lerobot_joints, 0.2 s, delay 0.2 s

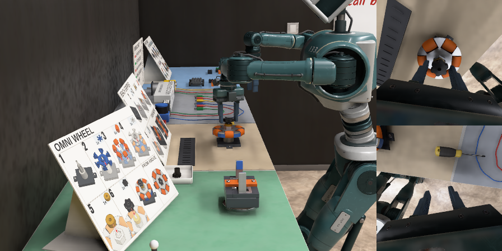R joints 102 85 -94 123 96 -96 9, 340 -366 1020, 0 1 -100, 49 -87 -1, 44. L joints 90 -2 -95 80 -89 84 -163, 421 -94 949, 0 0 -100, -90 -43 1, 50. Torso joints 412. Base. Camera 258 1963 1454, 15 -96 -25, -99 -15 -2
{"right_j1.pos": 102.1, "right_j2.pos": 85.3, "right_j3.pos": -94.2, "right_j4.pos": 123.4, "right_j5.pos": 95.6, "right_j6.pos": -96.0, "right_j7.pos": 9.3, "right_grip.pos": 40, "left_j1.pos": 90.0, "left_j2.pos": -1.7, "left_j3.pos": -95.5, "left_j4.pos": 80.1, "left_j5.pos": -88.8, "left_j6.pos": 84.5, "left_j7.pos": -162.8, "left_grip.pos": 45, "t1.pos": 411.6, "forward.pos": 0.0, "left.pos": 0.0, "turn_left.pos": 0.0}

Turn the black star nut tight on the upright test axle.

{"right_j1.pos": 102.1, "right_j2.pos": 85.3, "right_j3.pos": -94.2, "right_j4.pos": 123.4, "right_j5.pos": 95.6, "right_j6.pos": -96.0, "right_j7.pos": 9.3, "right_grip.pos": 40, "left_j1.pos": 90.1, "left_j2.pos": -1.6, "left_j3.pos": -95.6, "left_j4.pos": 80.3, "left_j5.pos": -88.8, "left_j6.pos": 84.2, "left_j7.pos": -132.2, "left_grip.pos": 45, "t1.pos": 411.6, "forward.pos": -0.1, "left.pos": 0.2, "turn_left.pos": 0.0}
